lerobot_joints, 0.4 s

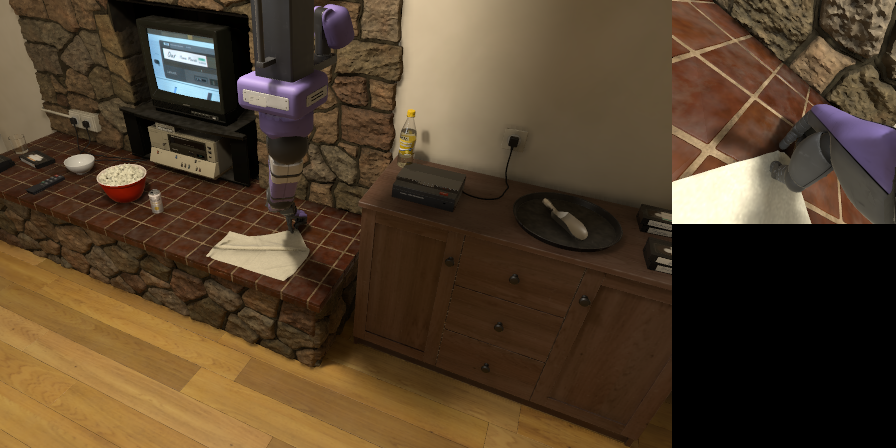R joints -39 32 29 26 -30 22, 508 296 15, -3 0 -100, 100 -3 -3, 7, tips 15 29 122, 15 66 122, 6 37 87, -9 31 79, -18 32 70. Torso joints 164. Base. Camera -991 -626 1241, 75 35 -56, 45 -89 3
{"j1.pos": -39.5, "j2.pos": 31.6, "j3.pos": 29.5, "j4.pos": 26.1, "j5.pos": -30.3, "j6.pos": 21.9, "grip.pos": 8, "thumb_x.pos": 14.8, "thumb_y.pos": 29.2, "thumb_z.pos": 121.6, "index_x.pos": 15.5, "index_y.pos": 65.6, "index_z.pos": 122.2, "middle_x.pos": 6.1, "middle_y.pos": 36.8, "middle_z.pos": 87.1, "ring_x.pos": -8.5, "ring_y.pos": 31.3, "ring_z.pos": 78.6, "little_x.pos": -18.0, "little_y.pos": 31.9, "little_z.pos": 70.3, "t1.pos": 164.4, "forward.pos": 0.0, "left.pos": 0.0, "turn_left.pos": 0.0}

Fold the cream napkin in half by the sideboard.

{"j1.pos": -39.2, "j2.pos": 30.0, "j3.pos": 32.9, "j4.pos": 26.4, "j5.pos": -31.9, "j6.pos": 20.8, "grip.pos": 8, "thumb_x.pos": 14.8, "thumb_y.pos": 28.9, "thumb_z.pos": 121.7, "index_x.pos": 15.0, "index_y.pos": 65.9, "index_z.pos": 122.2, "middle_x.pos": 6.0, "middle_y.pos": 36.7, "middle_z.pos": 87.2, "ring_x.pos": -8.6, "ring_y.pos": 31.2, "ring_z.pos": 78.1, "little_x.pos": -17.7, "little_y.pos": 32.1, "little_z.pos": 70.9, "t1.pos": 164.4, "forward.pos": 0.0, "left.pos": 0.0, "turn_left.pos": 0.0}
